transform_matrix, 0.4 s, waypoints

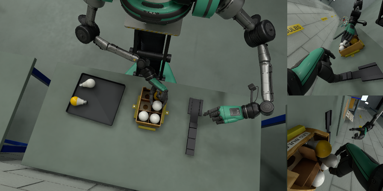R 395 99 971, 88 1 -47, -2 100 0, 28, tips 15 18 124, 15 76 125, 6 45 63, -10 42 56, -22 42 51. L 413 363 1033, 11 -36 -93, -23 90 -38, 43, tips 15 -7 124, 15 -86 126, 7 -44 74, -10 -40 66, -21 -39 59. Base. Camera 651 85 1941, -28 -6 -96, -20 98 -1
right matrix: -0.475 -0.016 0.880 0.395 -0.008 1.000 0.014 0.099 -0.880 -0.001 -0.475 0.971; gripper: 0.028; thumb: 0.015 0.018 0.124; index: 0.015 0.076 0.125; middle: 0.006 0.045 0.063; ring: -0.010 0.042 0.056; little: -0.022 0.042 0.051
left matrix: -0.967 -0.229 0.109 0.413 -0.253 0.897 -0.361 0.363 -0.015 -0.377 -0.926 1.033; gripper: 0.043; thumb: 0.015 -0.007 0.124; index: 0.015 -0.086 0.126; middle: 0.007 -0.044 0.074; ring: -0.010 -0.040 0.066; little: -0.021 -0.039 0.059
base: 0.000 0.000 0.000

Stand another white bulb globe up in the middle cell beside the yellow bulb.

right matrix: -0.475 -0.018 0.880 0.395 -0.008 1.000 0.016 0.099 -0.880 0.001 -0.475 0.961; gripper: 0.013; thumb: 0.015 0.029 0.123; index: 0.016 0.064 0.123; middle: 0.006 0.045 0.062; ring: -0.011 0.042 0.056; little: -0.021 0.041 0.051
left index: 0.014 -0.087 0.126; little: -0.022 -0.039 0.059
